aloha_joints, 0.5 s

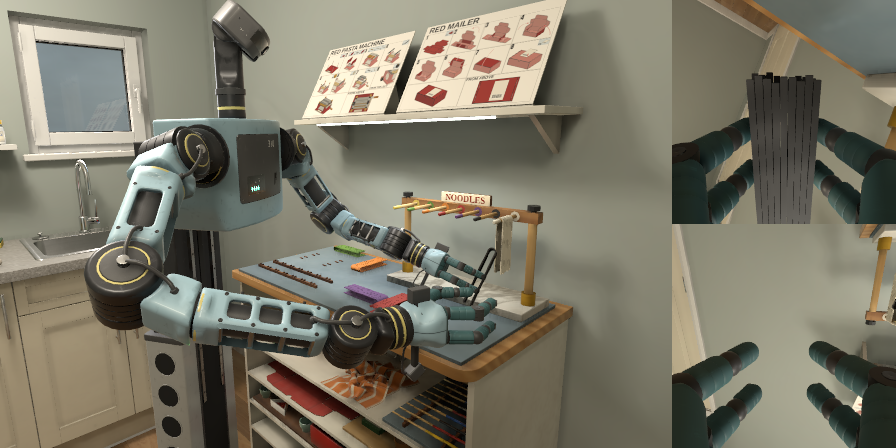R joints 18 56 -39 93 1 22 -37, 587 -212 1092, 75 66 0, -66 75 0, 36, tips 18 -26 131, 19 26 131, -19 26 131, -19 -26 131. L joints 12 40 -40 105 -18 -31 -8, 586 167 1011, 92 -22 -32, 10 93 -35, 34, tips 18 25 131, 19 -25 131, -19 -25 131, -19 25 131. Torso joints 841. Base. Camera 584 -904 1368, -30 93 -20, 95 30 -2
[0.208, 0.690, -0.692, 1.834, -0.307, -0.539, -0.141, 0.31, 0.018, 0.025, 0.131, 0.019, -0.025, 0.131, -0.019, -0.025, 0.131, -0.019, 0.025, 0.131, 0.311, 0.978, -0.672, 1.624, 0.017, 0.383, -0.646, 0.32, 0.018, -0.026, 0.131, 0.019, 0.026, 0.131, -0.019, 0.026, 0.131, -0.019, -0.026, 0.131, 0.841, 0.000, 0.000, 0.000]

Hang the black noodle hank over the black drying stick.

[-0.140, 0.697, -0.211, 1.838, -0.740, 0.187, -0.185, 0.18, 0.018, 0.020, 0.130, 0.019, -0.018, 0.129, -0.019, -0.017, 0.129, -0.019, 0.018, 0.129, 0.313, 0.977, -0.674, 1.622, 0.017, 0.382, -0.645, 0.32, 0.019, -0.026, 0.132, 0.019, 0.026, 0.131, -0.019, 0.026, 0.131, -0.019, -0.026, 0.131, 0.841, 0.000, 0.000, 0.000]
